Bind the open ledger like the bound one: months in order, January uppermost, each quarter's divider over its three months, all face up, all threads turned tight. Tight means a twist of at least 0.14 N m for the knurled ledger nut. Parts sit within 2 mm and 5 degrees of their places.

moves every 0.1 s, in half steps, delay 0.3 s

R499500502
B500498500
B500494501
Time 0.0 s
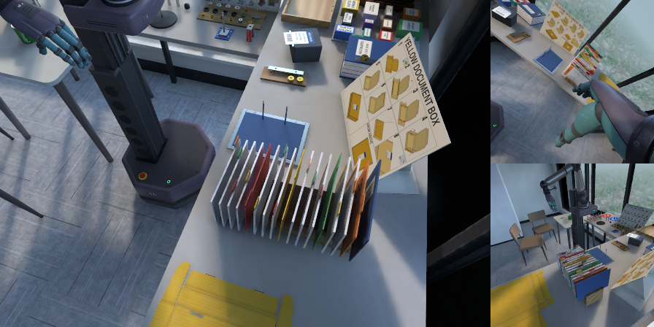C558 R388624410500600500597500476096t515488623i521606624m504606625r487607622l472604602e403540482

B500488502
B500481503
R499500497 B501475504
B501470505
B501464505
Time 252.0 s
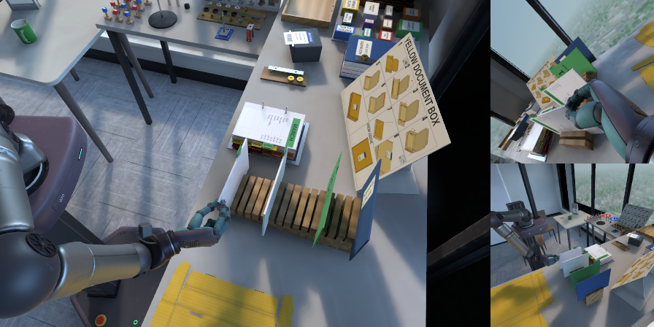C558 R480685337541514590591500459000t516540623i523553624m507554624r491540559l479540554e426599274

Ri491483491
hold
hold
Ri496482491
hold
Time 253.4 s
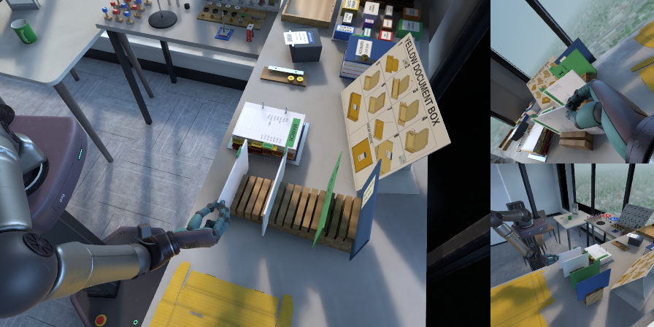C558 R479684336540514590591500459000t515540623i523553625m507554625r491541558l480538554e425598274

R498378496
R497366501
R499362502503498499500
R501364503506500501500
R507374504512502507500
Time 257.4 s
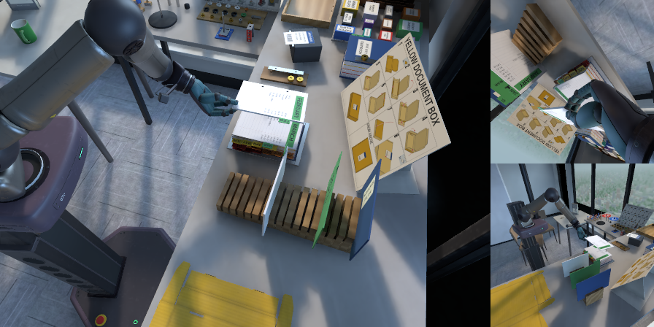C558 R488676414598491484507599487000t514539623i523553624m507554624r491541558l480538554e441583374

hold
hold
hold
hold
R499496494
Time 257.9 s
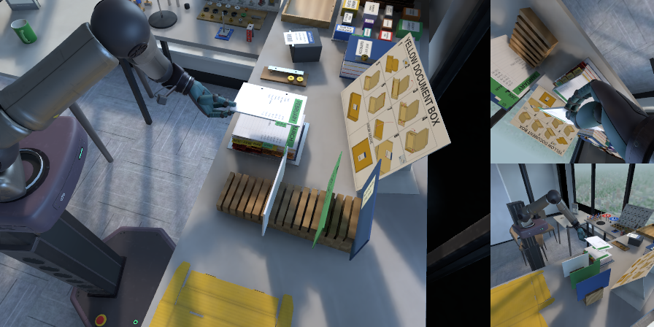C558 R487678414598489481508599488000t514539623i523553624m507554624r491541558l480538554e442586377

hold
hold
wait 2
R499510497501502498500
R501522494
R503532495503504499500
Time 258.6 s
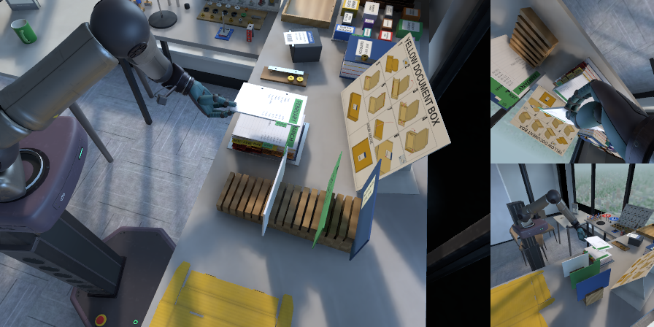C558 R487677414598489481508599488000t514539623i523553624m507554624r491541558l480538554e442586377

R503536495
R500534496
R499528497
R498518496
hold
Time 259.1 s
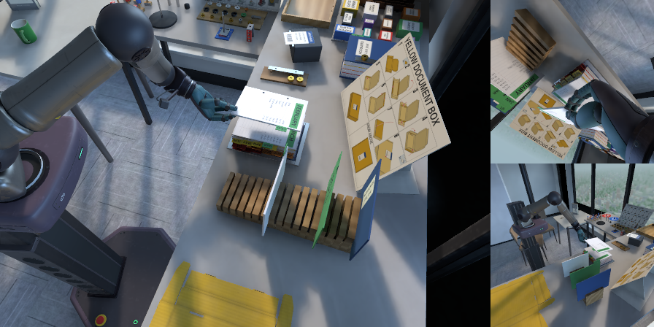C558 R488682413597490479508599489000t514539623i523553624m507554624r491541558l480538554e443590378

hold
hold
hold
hold
R498500499500500500500
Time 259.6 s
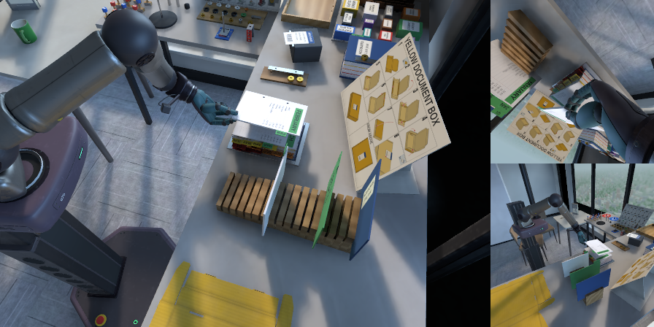C558 R488686413597490479508599489000t514539623i523552624m507554624r491541558l480538554e444593379

R497502501
R497506501
R497510498
R497514498
R499516497
R498518499
R498518499500500500500
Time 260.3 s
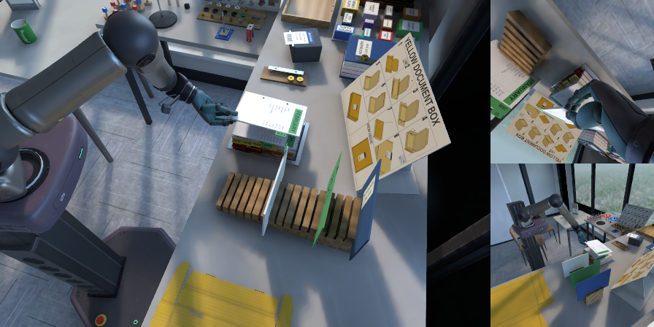C558 R488687413597490479507599489000t514539623i523552624m507554624r491541558l480538554e444594379

R497520498497502508500
R497518498495504516500
R497516498491504525500
R498512499486506534500
R498510499483506539500
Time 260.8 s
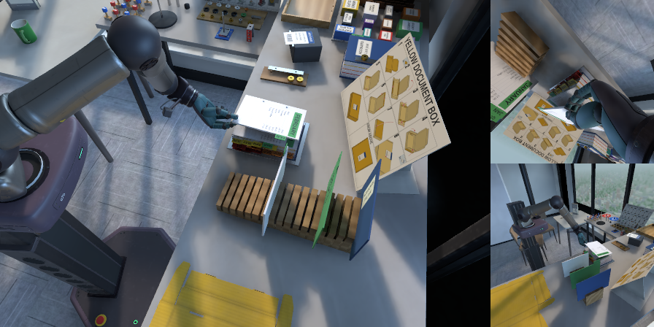C558 R488691413597491479506599488000t514539623i523553624m507553624r491541558l480538554e444597380

R497510501484508542500
R496508500485508540500
R497508501485506535500
R497504498490504524500
hold
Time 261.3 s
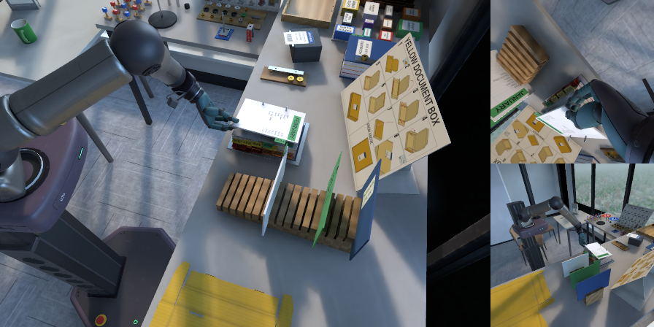C558 R488695413596511475484596479000t515540623i523554625m507553624r491541558l480538554e446597377

R497500498
hold
hold
hold
R497496498t502518492i498490496m499492496l499500500
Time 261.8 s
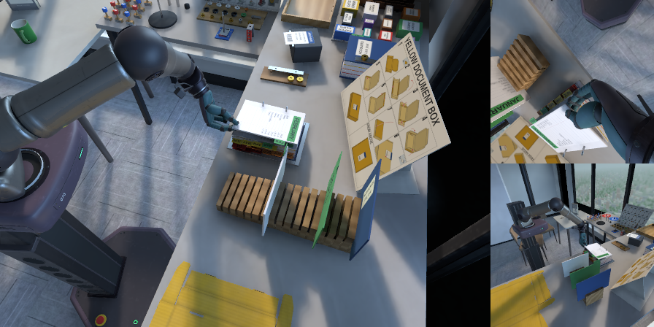C558 R487697413593524471468591474000t516540623i523555625m507553624r491541558l480538554e447599375

R495494497t499500500i500499500m500499500l500500501
R488492500t500498500i500502500m500502500l501500500
R479490503t500496500i500504500m500504500l501500500
R463492510t500497499i500504499m500504499
R454494514
R462496512i500501500
Rt500498501m500502501r500500502l500500502
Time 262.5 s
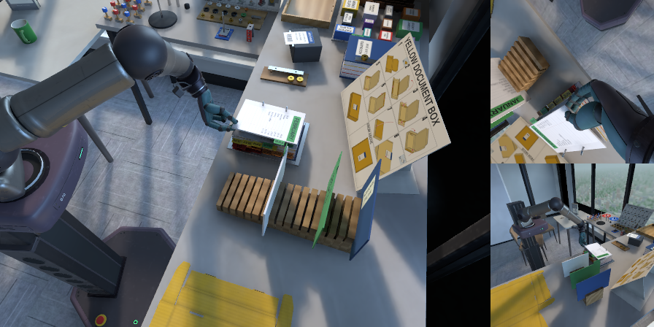C558 R486696414592525471468591474006t516537623i523560626m507556625r491541557l480538554e447598375

Rt499498501m500502501r500499504
Rt499498501m500502501r500498504l500501504
Rt499499501r499500505l500500503
Rl500501503
R499494497500498500500i501499499m499500500r499501504
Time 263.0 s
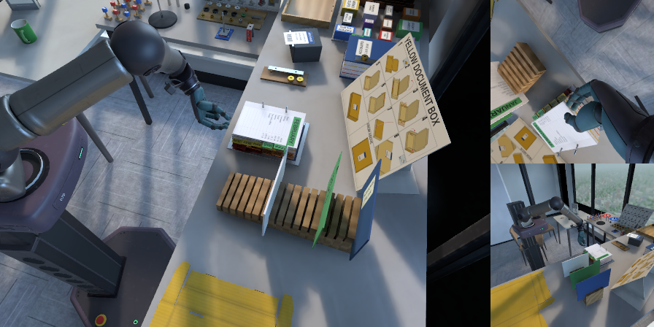C558 R480695416592525471468591474012t516533624i523561626m507559625r491540560l479538556e446598378

R506472494498490499500t500505499i500496499m499497499r500500502
R514444490498478496500t500501500i501500500m499500500
R522414483495462492500t500506498i500498499m500498499r500500499
R528394477493452489500t501511496i499495498m500495498r500500497l500500497
R532384468492444486500t501513495i499494498m500494497l501500497
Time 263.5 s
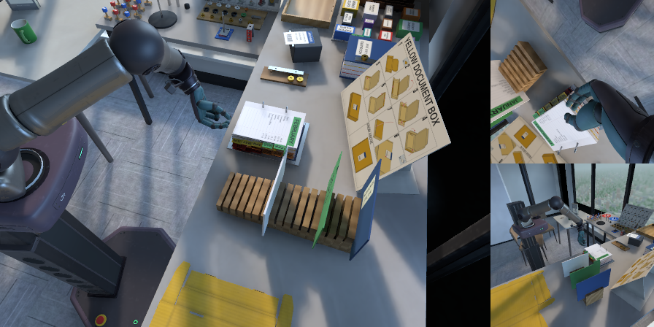C558 R481694416593524473468591473009t515535624i524559625m506559625r490540566l479539559e446597377

R533382462489440484500t501510497r500500497
R533382450488440481500t501504499m500498500r500500497l501501498
R534384441489440477500t499490504i500505502m500504503r500500503l500500503
R535388428488442474500t499489504i500504502m500505503r500501504l500500503
R534392415485444472500
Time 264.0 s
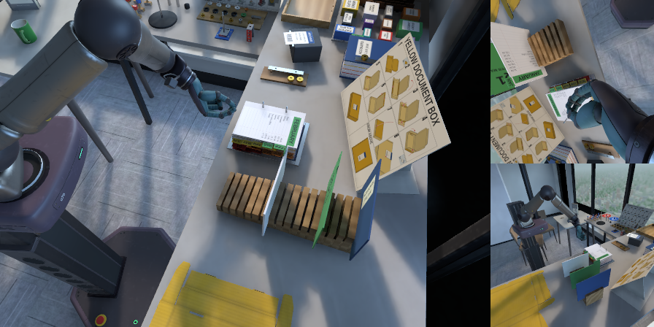C558 R488672412599516506488591460000t516546620i523555623m506554622r490540562l479539556e442578365

R533402398484446469500r500500501l500500501
R529410384482448465500
R526426370480450464500
R524440359477450462500
R519458352475454461500
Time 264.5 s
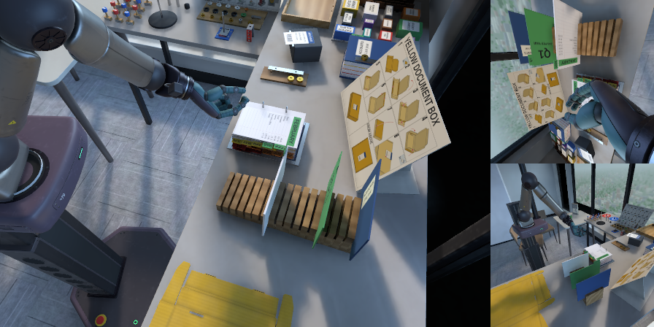C558 R495650398590500544523586454009t515535625i523559625m506559625r490540566l479539559e430557345

R516472345471456459500
R511490342470458458500
R507504340465462457500
R505520341463466458500
R503532347460468459500
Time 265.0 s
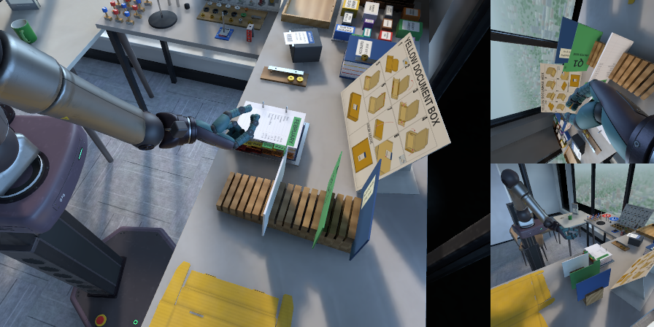C558 R500640373572489569555569453009t515535625i523559625m506559625r490540566l479539559e419551320

R502546353457472459500
R499560361453476462500
R497574371452480463500
R499586384453484466500
R501602404459488472500
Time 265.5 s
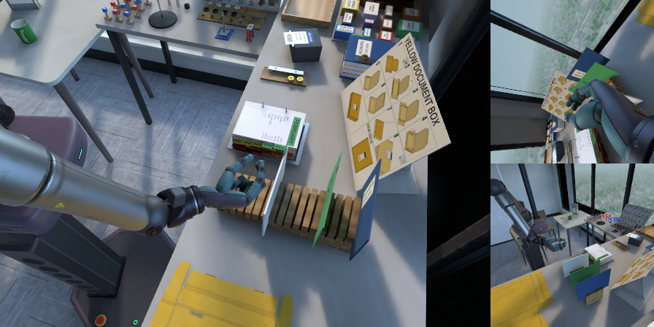C558 R501644339549493587583534455009t515535625i523559625m506559625r490540566l479539559e418560297

R505616428466492479500
R508620460477494488500
R510612487485496493500
R511588509
R509562520
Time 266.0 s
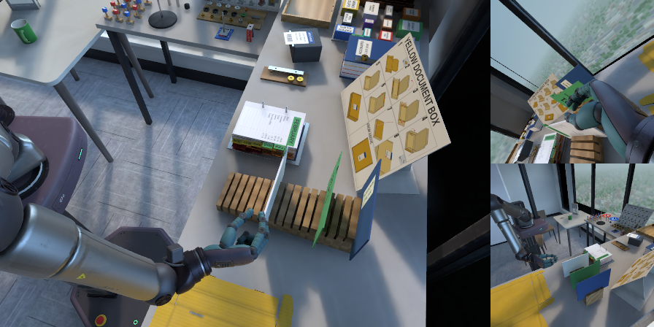C558 R501664318541511591591503459009t515535625i523559625m506559625r490540566l479539559e423577284

R506534518
hold
hold
hold
hold
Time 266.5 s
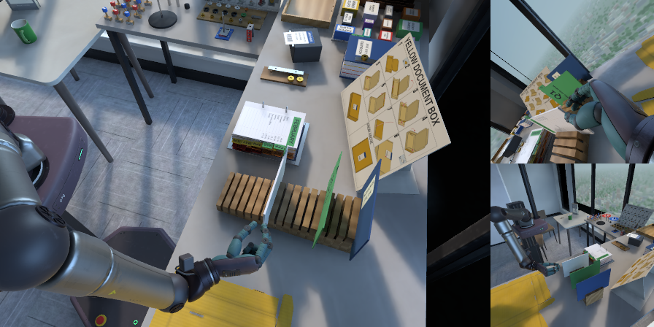C558 R504679319540514591592500460009t515535625i523559625m506559625r490540566l479539559e430592281

hold
hold
R496500502
hold
R498500503
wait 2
R501498510
R505498519
R508498529
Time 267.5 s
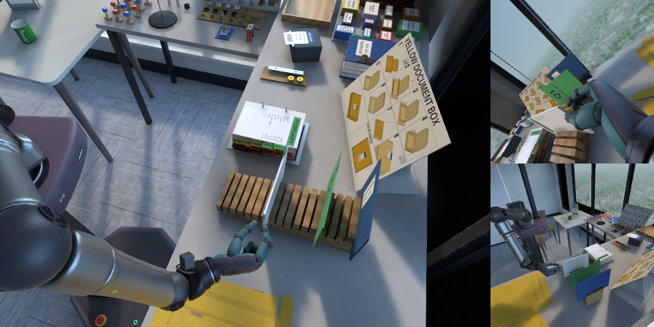C558 R504680320540514591591500460009t515535625i523559625m506559625r490540566l479539559e430593281

R509498534
R511498532
R508498529
R505498519
hold
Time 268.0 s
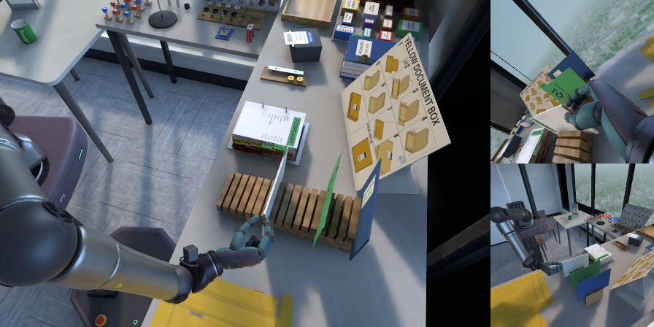C558 R505680324540514591591500460009t515535625i523559625m506559625r490540566l479539559e432593282

hold
hold
Rt500506500i500495500m500495500
R499498502
Rt500506500i500494500m500494500
Rt500501500i500494500m500499500
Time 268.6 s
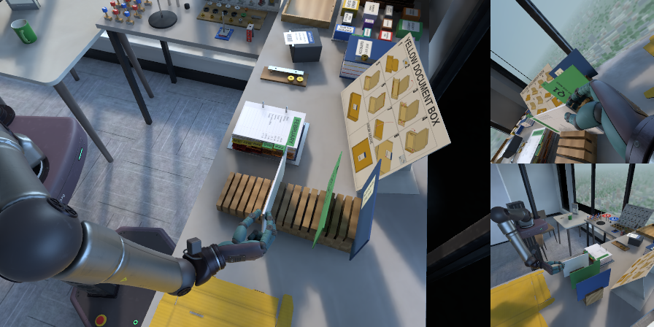C558 R506680327540514591591500460009t515535625i523559625m506559626r490540566l479539559e433593284

Rt502517494i499493497m500493496r500500499l500500499
Rt504532485i497487493m499486491r500500497l500500497
Rt506541476i495482490m498481488l501500497
Rt506539477r500500497
Rr500500497l501501498
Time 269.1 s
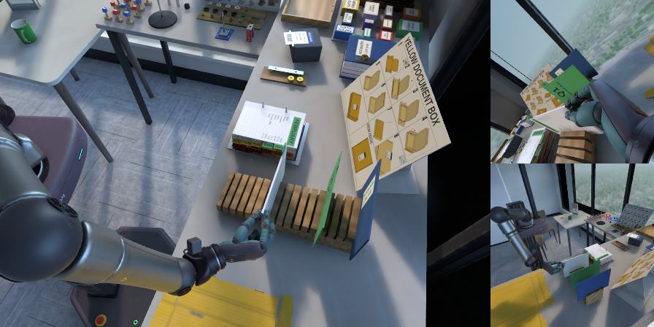C558 R507680327540514591591500460000t515539625i524554626m506555626r490540565l479539559e433593284

Rt505539477m497481489l500500498
Rr500500497l500500498
Rl500500498
Ri492481490r500501497l500501498
Rl502498501
hold
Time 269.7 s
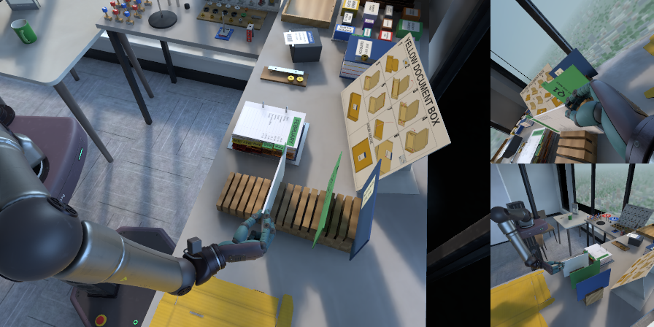C558 R507680327540514591591500460000t516540624i527553625m507554625r490540560l479540554e433593284

hold
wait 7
R496492495
R493484489
R492464483
R491442480
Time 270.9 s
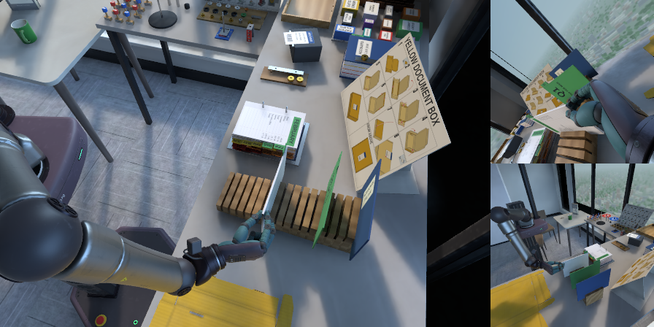C558 R507680327540514591591500460000t515541624i523554625m507555625r491541558l480538554e433593284

R492414486
R494390491
R495372497
R496360500
R499356502504500500500
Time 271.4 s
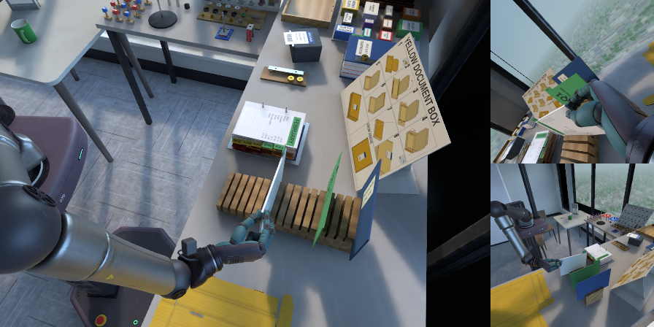C558 R506670324540514590591500459000t514541624i523554625m507554625r491541558l480538554e429586284

R500358504508502503500
R502370513515504507500
R503386518522508514500
R503408530531512519500
R502430539536516525500
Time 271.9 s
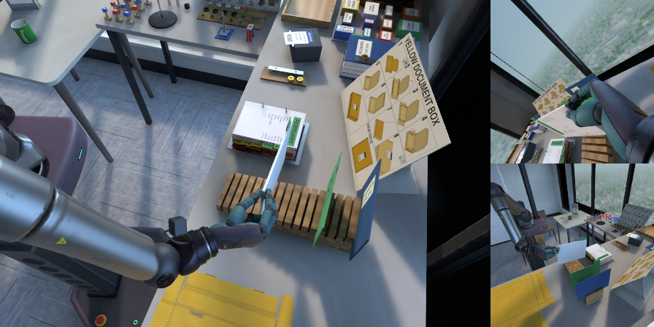C558 R506643324541513590591501459000t514541624i523554625m507554625r491541558l480538554e418564292

R499450551538518526500
R498466560540518527500
R494480567540520527500
R494490571539520529500
R490498576537522528500
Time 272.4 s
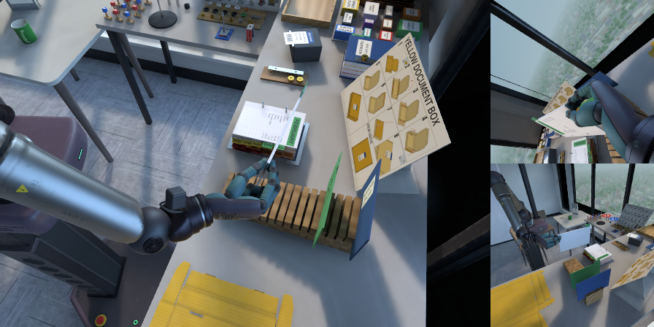C558 R507626331548500588585524453000t514541624i523554625m507554625r491541558l480538554e408551303

R488506580537522528500
R487512581536524529500
R486516583536524529500
R485522585534524528500
R481526587534526528500
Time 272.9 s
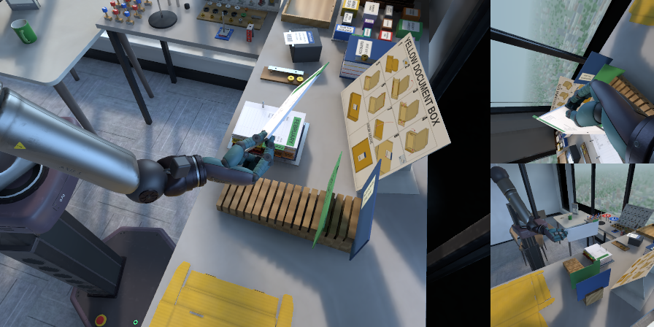C558 R506625345562488578571552452000t514541624i523554625m507554625r491541558l480538554e406546311

R481530587534528528500
R479534591533530527500
R479540591534532526500
R480544593532532524500
R477550594532534524500
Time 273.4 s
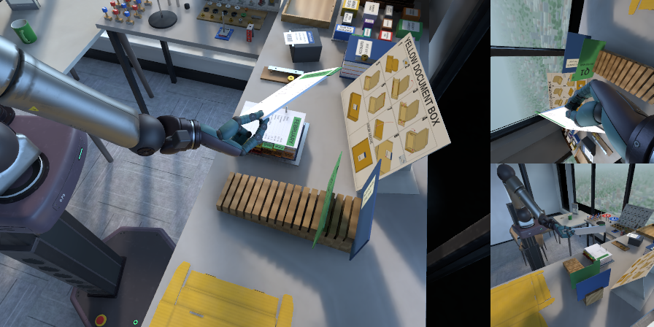C558 R505629362577485562550575456000t514540624i523554625m507554625r491541558l480538554e408544321

R476554596530536523500
R472560598529538522500
R470566601528540520500e564544587
R467574602527540517500
R465580603525542513500
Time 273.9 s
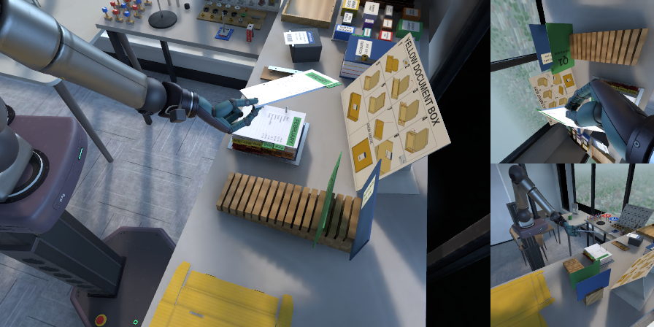C558 R502639381591488540527590466000t514540624i523554625m507554625r491541558l480538554e416546334

R462588599524544510500
R458596594523546505500
R454604586522546499500
R452608578519544493500
R455602561515538491500
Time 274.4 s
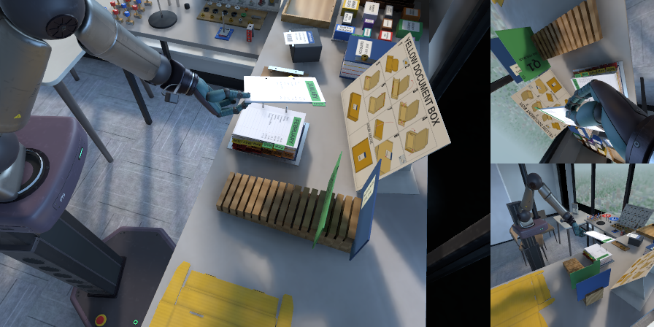C558 R496655401599493510509597478000t514540624i523553625m507554625r491541558l480538554e430559353

R461586544512532489500
R473556525
hold
hold
hold
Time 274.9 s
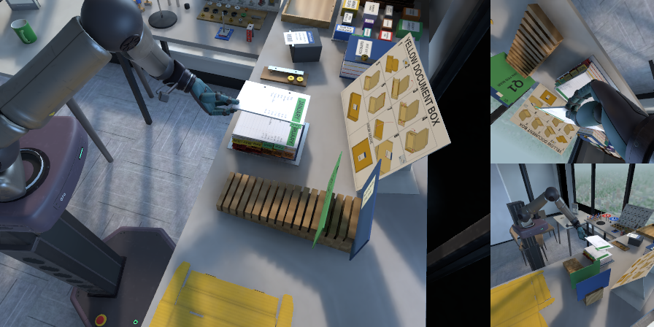C558 R488675414598490482508599487000t514540624i523553625m507554625r491541558l480538554e440581375

hold
hold
hold
hold
R498498496501502498500
